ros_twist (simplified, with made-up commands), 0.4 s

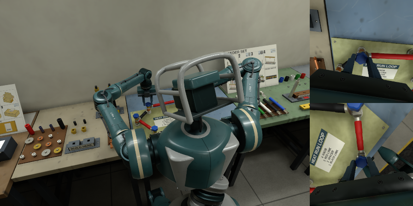R 298 -94 93, 0 0 -100, -69 -72 0, 34. L 525 88 95, 0 0 -100, -15 -99 0, 34. Base. Camera -394 220 822, 77 -15 -62, -23 -97 -6

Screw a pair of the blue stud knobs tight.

right_twist: {linear: {x: 0.000, y: 0.000, z: 0.000}, angular: {x: 0.00, y: 0.00, z: -0.01}}
right_gripper: {position: 0.044}
left_twist: {linear: {x: -0.002, y: -0.004, z: 0.002}, angular: {x: 0.00, y: 0.00, z: -0.03}}
left_gripper: {position: 0.049}
cmd_vel: {linear: {x: 0.000, y: 0.000}, angular: {z: 0.000}}
